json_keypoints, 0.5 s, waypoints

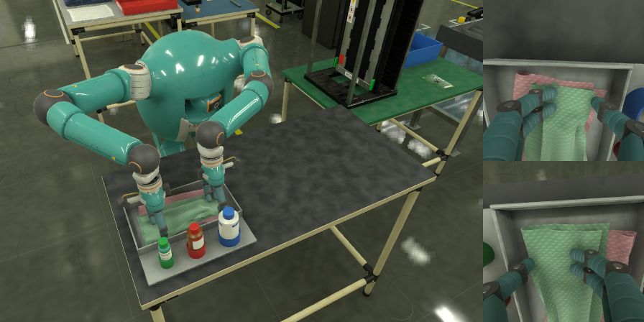R 544 -348 30, 0 0 -100, -100 9 0, 48, tips 0 -49 145, 12 17 147, -12 16 147. L 552 -176 32, 5 -1 -100, 99 -10 5, 46, tips 0 47 146, 12 -16 147, -12 -17 147. Base. Camera 1188 -483 798, -64 40 -66, 52 85 1
{"right": {"points": [544.0, -348.2, 150.5, 577.5, -351.1, 30.4, 510.0, -344.9, 30.6], "thumb": [0.0, -48.7, 145.4], "index": [11.5, 16.6, 146.9], "middle": [-11.5, 15.8, 146.9]}, "left": {"points": [545.8, -174.9, 152.3, 584.5, -179.2, 34.1, 518.8, -172.7, 30.8], "thumb": [0.0, 46.5, 145.9], "index": [11.5, -16.5, 146.7], "middle": [-11.5, -16.7, 146.7]}, "base": [0.0, 0.0, 0.000]}

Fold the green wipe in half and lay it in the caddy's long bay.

{"right": {"points": [538.1, -348.7, 198.2, 572.3, -351.6, 78.1, 503.5, -345.3, 78.2], "thumb": [0.0, -49.0, 145.4], "index": [11.5, 17.7, 147.4], "middle": [-11.5, 16.8, 147.3]}, "left": {"points": [540.1, -174.3, 200.2, 579.8, -178.7, 82.1, 512.1, -172.0, 78.7], "thumb": [0.0, 47.3, 145.9], "index": [11.5, -18.7, 147.7], "middle": [-11.5, -17.0, 146.3]}, "base": [0.0, 0.1, 0.001]}
